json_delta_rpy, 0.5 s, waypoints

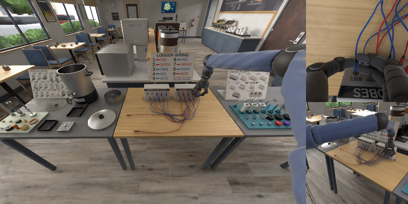R 979 -441 88, 9 0 -100, -1 100 0, 2, tips 0 -15 159, 15 7 161, -15 12 161. Base. Camera 143 -6 710, 77 0 -64, 0 -100 0

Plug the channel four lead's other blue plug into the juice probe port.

{"arm": {"position": {"x": 7.7, "y": 0.2, "z": 0.1}, "grip": 0.00, "thumb": {"thumb_x": 0.0, "thumb_y": 17.9, "thumb_z": -12.1}, "index": {"index_x": 0.0, "index_y": -14.9, "index_z": -10.2}, "middle": {"middle_x": 0.0, "middle_y": -16.0, "middle_z": -9.1}}, "base": {"forward": 0.0, "left": -0.1, "turn_left": 0.0}}
